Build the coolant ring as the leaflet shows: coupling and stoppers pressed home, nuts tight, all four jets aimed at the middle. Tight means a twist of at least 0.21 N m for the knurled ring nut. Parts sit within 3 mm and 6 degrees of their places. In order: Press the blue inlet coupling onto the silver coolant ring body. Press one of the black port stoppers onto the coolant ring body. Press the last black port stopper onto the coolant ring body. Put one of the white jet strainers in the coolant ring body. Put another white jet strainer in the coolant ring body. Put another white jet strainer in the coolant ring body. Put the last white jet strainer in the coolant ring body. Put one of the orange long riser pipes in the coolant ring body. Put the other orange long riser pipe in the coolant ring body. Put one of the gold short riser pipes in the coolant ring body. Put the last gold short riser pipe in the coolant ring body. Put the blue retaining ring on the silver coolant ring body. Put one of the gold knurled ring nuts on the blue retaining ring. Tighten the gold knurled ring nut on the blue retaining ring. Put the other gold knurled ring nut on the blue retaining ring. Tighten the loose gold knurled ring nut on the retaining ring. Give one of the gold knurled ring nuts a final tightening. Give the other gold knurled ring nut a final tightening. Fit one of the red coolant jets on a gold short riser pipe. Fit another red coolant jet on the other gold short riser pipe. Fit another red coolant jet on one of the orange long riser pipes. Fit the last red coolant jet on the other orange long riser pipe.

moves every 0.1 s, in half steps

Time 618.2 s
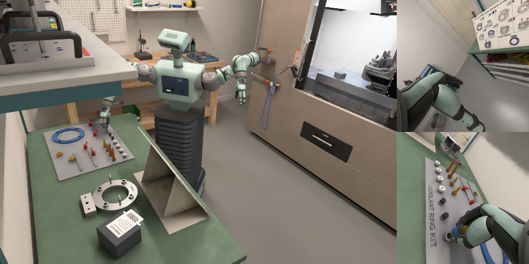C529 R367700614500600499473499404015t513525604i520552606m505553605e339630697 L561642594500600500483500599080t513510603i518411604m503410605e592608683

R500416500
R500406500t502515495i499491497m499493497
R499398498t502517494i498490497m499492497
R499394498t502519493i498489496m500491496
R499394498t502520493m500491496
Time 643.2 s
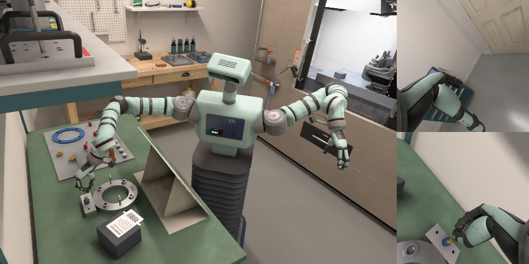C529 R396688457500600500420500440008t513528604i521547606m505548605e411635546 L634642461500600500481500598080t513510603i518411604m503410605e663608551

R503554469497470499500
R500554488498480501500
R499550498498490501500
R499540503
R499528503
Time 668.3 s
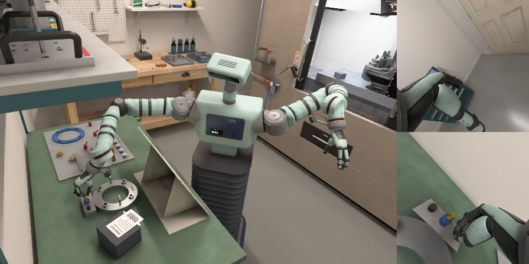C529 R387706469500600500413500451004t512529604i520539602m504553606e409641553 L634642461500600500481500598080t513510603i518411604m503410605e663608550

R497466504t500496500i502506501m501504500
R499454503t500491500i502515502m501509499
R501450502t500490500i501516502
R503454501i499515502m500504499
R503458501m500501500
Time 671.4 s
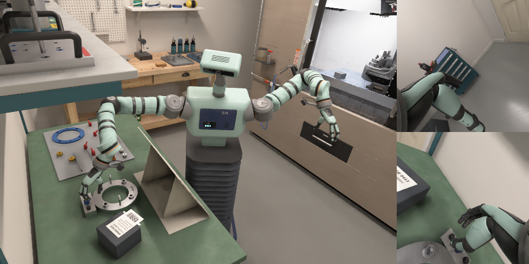C529 R404689454500600500429500430034t513516604i520563605m505563605e402633543 L644642509500600500456500590080t513510603i518411604m503410605e649608603

R503482547500524500500
R503490549500532500500
R503494547502536500500
R501496545502538500500
R503496547500538500500
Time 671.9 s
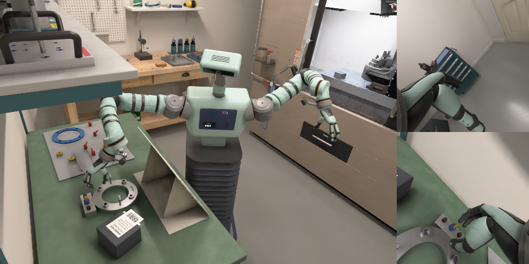C529 R405687467500600500411500454036t513515604i520564605m505564605e401630548 L644642509500600500456500590080t513510603i518411604m503410605e649608603

R503496547500538500500
R503498547502538500500
R503498547502538500500
R501498547502538500500
R501498547502538501500
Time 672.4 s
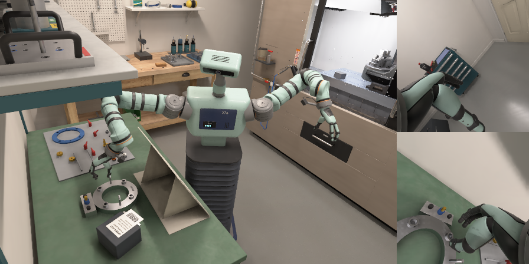C529 R405687479500600500401500488036t513515604i520564605m505564605e401628550 L644642509500600500456500590080t513510603i518411604m503410605e649608603

R503498547500538502500
R503498547500538500500
R501498547502538500500
R501498547502538500500
R503498547502538500500
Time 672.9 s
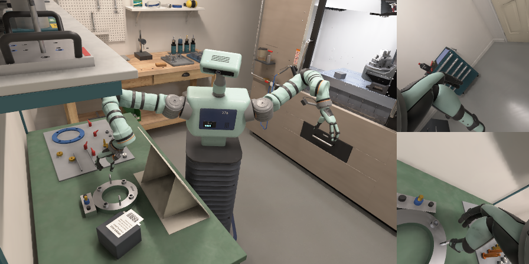C529 R406687491500600500403500524036t513515604i520564605m505564605e401626553 L644642509500600500456500590080t513510603i518411604m503410605e649608603

R503498547502538500500
R501498547500538500500
R501498547500538500500
R503498547502536500500
R503498547502536500500
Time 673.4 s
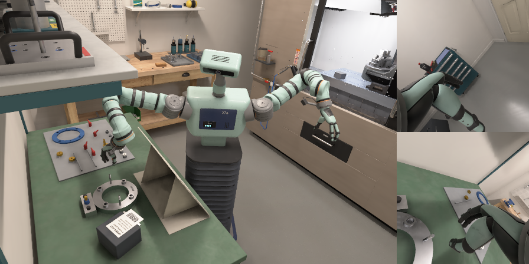C529 R407687504500600500417500556036t513515604i520564605m505564605e400624557 L644642509500600500456500590080t513510603i518411604m503410605e649608603

R503498547502538500500
R501498547500538500500
R503498547500538500500
R503496547502538500500
R501496547502536500500
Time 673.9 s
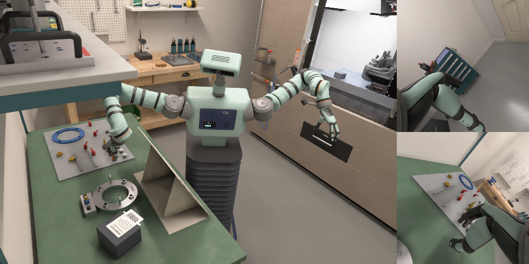C529 R407687516500600500443500582036t513515604i520564605m505564605e400621563 L644642509500600500456500590080t513510603i518411604m503410605e649608602

R501498545500536500500
R503498545500536500500
R503498547500538500500
R503498547500538500500
R503496547502536500500
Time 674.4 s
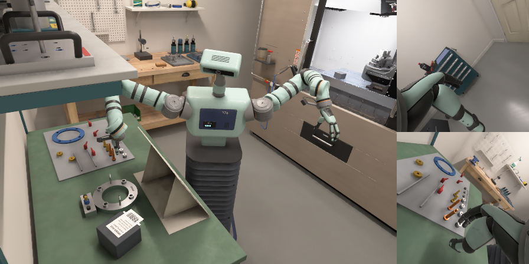C529 R408687529500600500475500597036t513515604i520564605m505564605e402617572 L644642509500600500456500590080t513510603i518411604m503410605e649608602

R501496547502536500500
R501498547500538498500e506494542
R503498547500536498500
R503498547500536500500
R503500547500538500500
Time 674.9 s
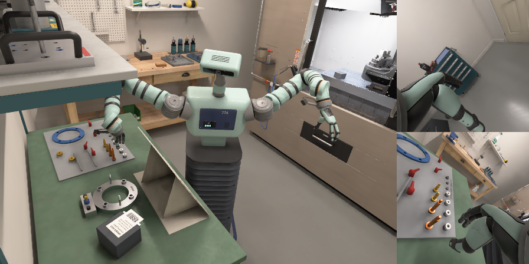C529 R408687541500600500510500599036t513515604i520564605m505564605e404614583 L644642509500600500456500590080t513510603i518411604m503410605e649608602

R503506545500538500500
R502512541502536500500
R502522534502536500500
R501530529500534500500
R500538518500524500500
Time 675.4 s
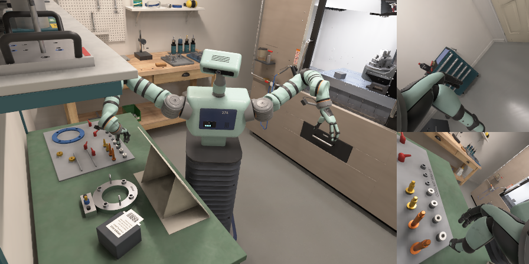C529 R409693551500600500544500590036t513515604i520564605m505564605e406613591 L644642509500600500456500590080t513510603i518411604m503410605e649608602

R500542508500514500500
R500536502500506500500e489516490
R500528502
R500514502
hold
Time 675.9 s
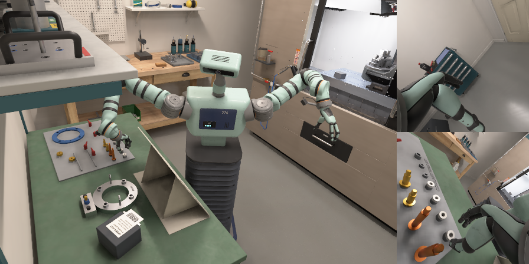C529 R409702552501600501550499587036t513515604i520564605m505564605e404616588 L644642509500600500456500590080t513510603i518411604m503410605e649608602

hold
hold
hold
hold
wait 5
R500510502500502500500i500499500m500499500
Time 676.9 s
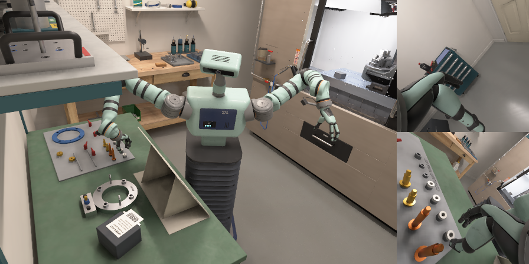C529 R409703552500600500550500587036t513515604i520564605m505564605e404616588 L644642509500600500456500590080t513510603i518411604m503410605e649608602

R500522502t500507499i499497500m500497499
R500524502t500502500i500498500m500498500
R500522502498500500500t500504500m500498500
R500518502t501513498i499494499m500494499
R502512501t500501500i500499500m500499500
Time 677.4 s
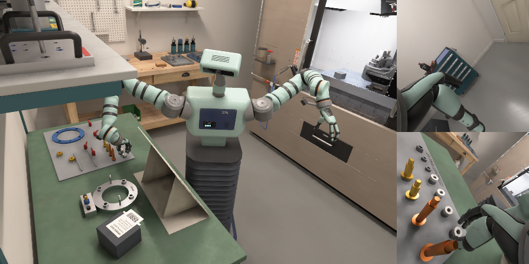C529 R409709552500600500550500586023t514524603i520559605m505559604e403618585 L644642509500600500456500590080t513510603i518411604m503410605e649608602

Rt500509498i499495499m500495499
R500498502t499493501i501502501m500502501
R500498502
Rt499492502
Rt500500501i500498500m500498500
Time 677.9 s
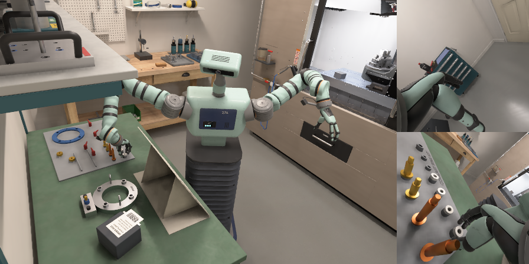C529 R409710552500600500550500586029t512518604i520560605m505560605e403618584 L644642509500600500456500590080t513510603i518411604m503410605e649608602

Rt500505500i500494500m500495500
hold
Rt500506500i500495500m500495500
Ri500494500m500495500
Rt500503500i500494500m500495500
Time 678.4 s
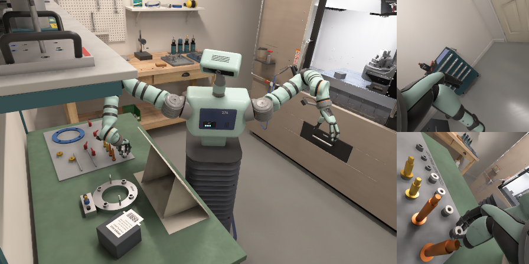C529 R409710552500600500550500586016t513524605i520552606m505553605e403618584 L644642509500600500456500590080t513510603i518411604m503410605e649608602

Rt500499500i500494500m500501500
Rt500505499i499498499m500499499
Rt501511497i499498498m500497498
Rt501512496i499497498m500495498
Rt501509498i499497499m500496499
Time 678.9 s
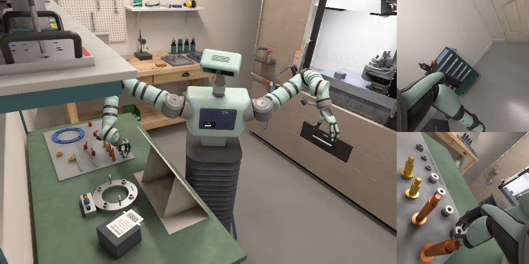C529 R409710552500600500550500586014t513526604i520552605m505553605e403618584 L644642509500600500456500590080t513510603i518411604m503410605e649608602

R500496502t501509498i499495499m500495499
R500494502m500495498
R500488502t501509497
R500470502t501510497i499495498
R500452502
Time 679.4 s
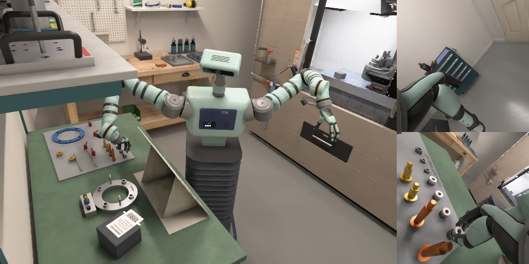C529 R409705552500600500550500586014t513526604i520551605m506553605e403617586 L644642509500600500456500590080t513510603i518411604m503410605e649608602

R500448502t501511497i499494498m499495498
R500452502t501512496m499494498
R500470502t501513496e506498515
hold
hold
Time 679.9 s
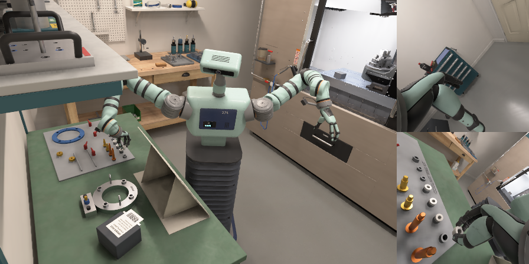C529 R409698553500600500550500586013t513527604i521551605m505553605e406615591 L644642509500600500456500590080t513510603i518411604m503410605e649608602

hold
hold
hold
Re498512507
Re494532518
Re492548527
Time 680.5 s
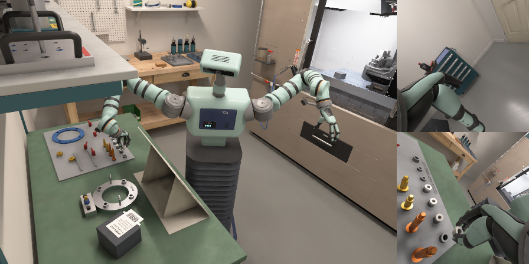C529 R409698553500600500550500586013t513527604i521551605m505553605e405618593 L644642509500600500456500590080t513510603i518411604m503410605e649608602

Re494552526
Re495554522
Re497558521
Re499558521
Re501558514
